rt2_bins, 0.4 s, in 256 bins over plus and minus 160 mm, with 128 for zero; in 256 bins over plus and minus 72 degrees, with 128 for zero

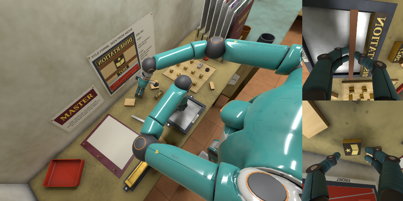R 631 51 53, 30 15 -94, -45 89 0, 60, tips 0 -39 146, 12 38 146, -12 38 147. L 398 -6 35, 8 -6 -99, 100 1 8, 7, tips 0 11 145, 12 -14 146, -12 -14 146. Base. Camera 214 351 740, 39 -35 -85, -76 -64 -8

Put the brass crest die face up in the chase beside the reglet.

0 128 128 111 128 128 128 133 128 128 128 128 128 128 128 128 128 128 127 122 133 128 128 255 128 128 128 128 128 128 128 128 128 128 128 128
